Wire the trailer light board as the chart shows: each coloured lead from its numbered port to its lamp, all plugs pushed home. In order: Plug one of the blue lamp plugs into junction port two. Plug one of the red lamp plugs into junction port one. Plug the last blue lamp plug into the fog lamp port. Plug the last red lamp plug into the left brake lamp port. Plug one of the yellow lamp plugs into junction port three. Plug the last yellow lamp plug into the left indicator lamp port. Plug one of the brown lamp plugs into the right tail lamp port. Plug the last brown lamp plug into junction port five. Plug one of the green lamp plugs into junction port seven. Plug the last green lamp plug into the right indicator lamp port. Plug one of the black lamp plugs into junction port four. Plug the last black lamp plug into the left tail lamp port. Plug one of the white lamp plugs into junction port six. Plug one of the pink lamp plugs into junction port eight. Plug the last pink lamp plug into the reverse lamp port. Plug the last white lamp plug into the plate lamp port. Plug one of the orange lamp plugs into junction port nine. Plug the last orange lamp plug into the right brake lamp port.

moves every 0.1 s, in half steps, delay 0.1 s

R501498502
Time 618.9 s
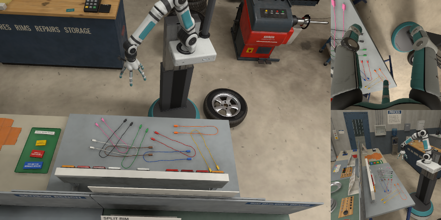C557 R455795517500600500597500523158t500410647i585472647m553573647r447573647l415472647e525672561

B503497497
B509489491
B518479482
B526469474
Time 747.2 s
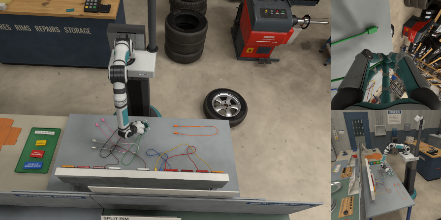C557 R480862451555563555577437494006t500484645i507495641m505506640r495507641l485502643e442730459

R489494475500536500500
R489496475500538497500l527496483
R489496472500536497500
R489496472502536499500
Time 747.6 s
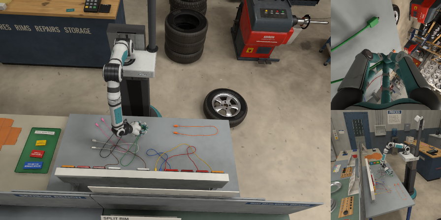C557 R478861444569562537572436472006t500484645i507495641m506506640r495507641l485502643e435728460

R489496472500538500500
R488496474499538498500
R489496472499536498500
R491498474500536497500
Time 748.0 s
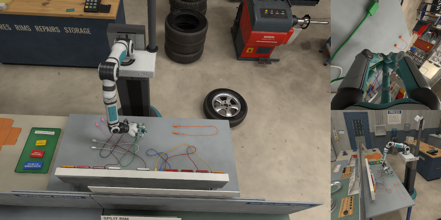C557 R476861437577561517561436453006t500484645i507495641m506506640r495507641l485502643e431726461

R489498472500536497500
R489498472499538498500
R491496471499538498500
R491498471499536498500t500519488i483511485m488486487r511484486l529495481
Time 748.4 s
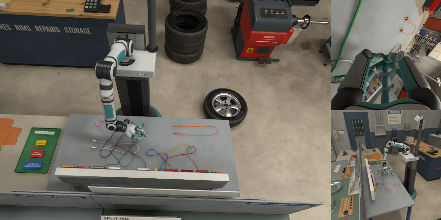C557 R475860430580560494544435438006t500484645i507495641m506506640r495507641l485502643e428725461

R491498471499536498500
R491498471499538498500
R491498471499538498500t500520487i481512484m488485485r512483485l530495480
R491500471499536498500
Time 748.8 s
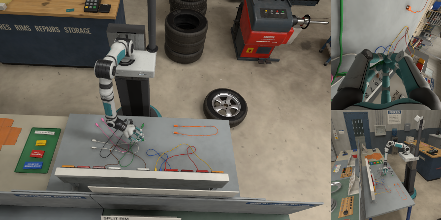C557 R473860422576559472524435428006t500484645i507495641m505505640r495507641l485502643e428724462

R492500470499536498500t500522486i480512482m487484483r513482483l532495478
R494500471499538498500
R494500471499538498500t500522485i479513480m486483482r514481481l533495476
R492500470499536498500
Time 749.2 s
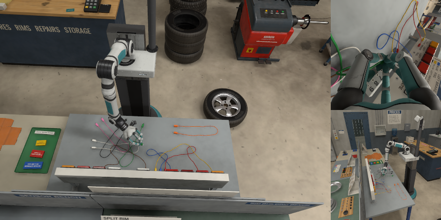C557 R471861414565558451503434425005t500484645i507494641m505505640r495507641l485502643e432724461

R494500468499536498500
R493500467499538498500
R493500467497538500500
R494500466497538500500
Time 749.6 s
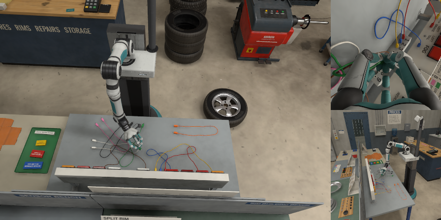C557 R469861406550557435481434427005t500484645i507494641m505505640r495507641l485502643e439725461

R494502466500538500500
R494502466500538500500
R494500466497536500500
R494502463497536500500
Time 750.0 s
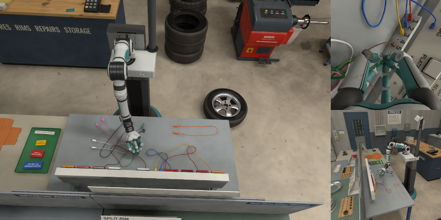C557 R467862398530557423461434436005t500484645i507494641m505505640r495507641l485502643e448726461

R494504463497538500500i480514481l533494477
R496504461497538500500
R496502459498538501500
R495504460498534501500
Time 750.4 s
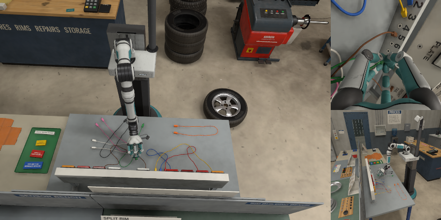C557 R466863389507555417445433450005t500484645i507494641m505505640r495507641l485502643e458729461

R497506463498530501500
R498504467499524498500i480515481l533493477
R499504474499518498500
R497502487500510500500
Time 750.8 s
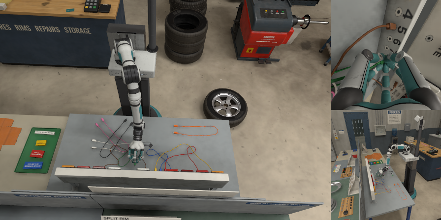C557 R465865380490555417436433463005t500484645i507494641m505505640r495507641l485502643e463734461

hold
R498496501
Rl533492477
hold
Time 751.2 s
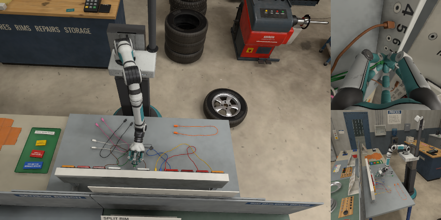C557 R465865379488555417435433465005t500484645i507494641m505505640r495507641l485502643e463734461

hold
R503508500498502501500
R504518499
R506518495500502500500i480516481l534491476
R504514489
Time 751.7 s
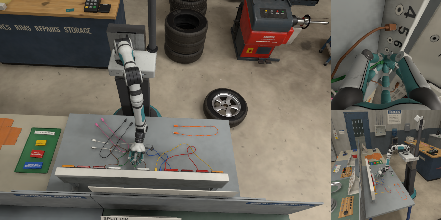C557 R466868379486554417435432466005t500484645i507494641m505505640r495507641l485502643e465737461

R502508490
R501504492
R499502493
R496500493
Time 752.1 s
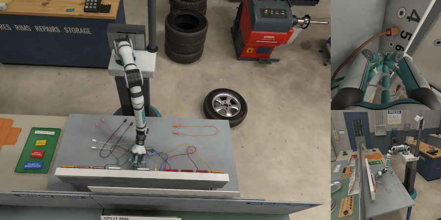C557 R467870376486555417435432466005t500484645i507494641m505505640r495507641l485502643e465740460

R496498493
R498498494
hold
hold
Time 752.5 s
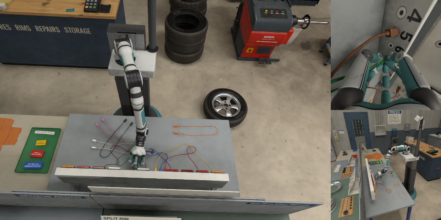C557 R466870374486555417435432466005t500484645i507494641m505505640r495507641l485502643e465741460

R499498498
R499498496i481517481l534490476
R498498491
R498498489
R500498484i479510481m487484483l531502477
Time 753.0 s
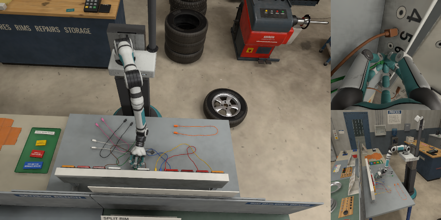C557 R466871374486555418435432466005t500484645i507494641m505504640r495507641l485502643e464741460

R500498482
R499498480
R497498479
R497500484
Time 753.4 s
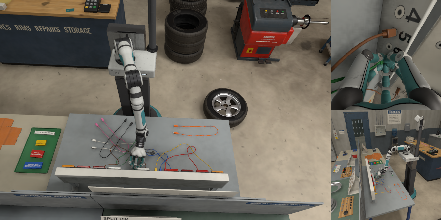C557 R466871372486555418435432466005t500484645i506494640m505504639r495507641l486503643e464742460

R498498486
R498498494
R498498501
R498498507
